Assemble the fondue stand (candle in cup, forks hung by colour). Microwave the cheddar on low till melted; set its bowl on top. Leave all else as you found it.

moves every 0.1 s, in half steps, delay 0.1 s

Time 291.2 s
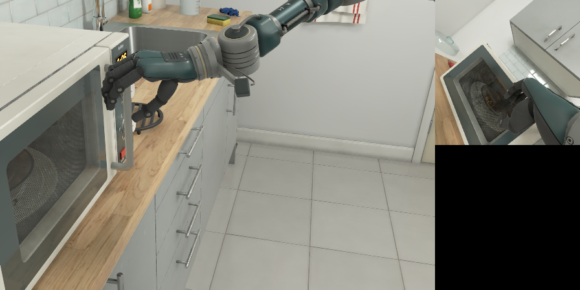C527 R465586446436577495431440460040t515519624i521574625m504575625r487575622l473577609e571538511

hold
hold
hold
hold
hold
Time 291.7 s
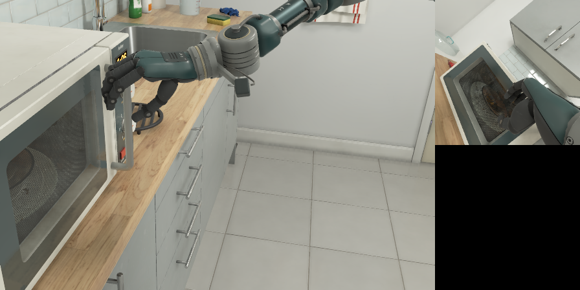C527 R465586446436577495431440460040t515519624i521574625m504575625r487575622l473577609e571538511

hold
hold
hold
hold
hold
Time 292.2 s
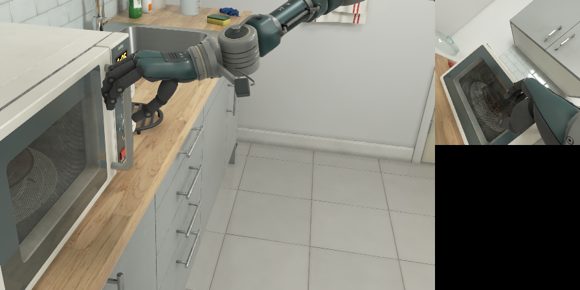C527 R465586446436577495431440460040t515519624i521574625m504575625r487575622l473577609e571538511

hold
hold
hold
hold
hold
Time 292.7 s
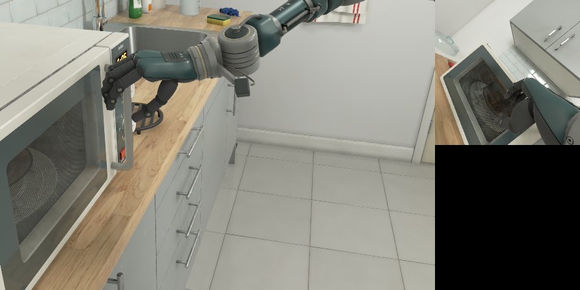C527 R465586446436577495431440460040t515519624i521574625m504575625r487575622l473577609e571538511

hold
hold
hold
hold
hold
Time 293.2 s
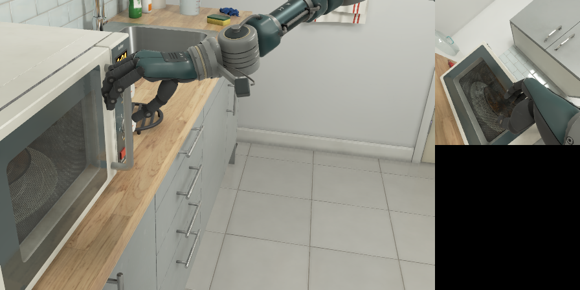C527 R465586446436577495431440460040t515519624i521574625m504575625r487575622l473577609e571538511

hold
hold
hold
hold
hold
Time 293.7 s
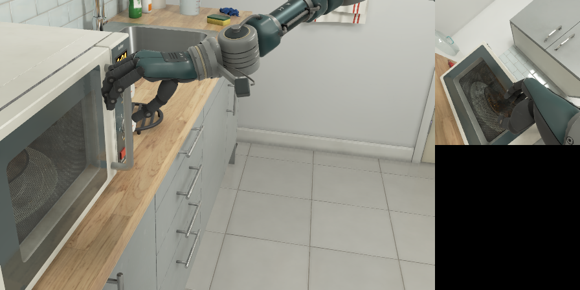C527 R465586446436577495431440460040t515519624i521574625m504575625r487575622l473577609e571538511

hold
hold
hold
hold
hold
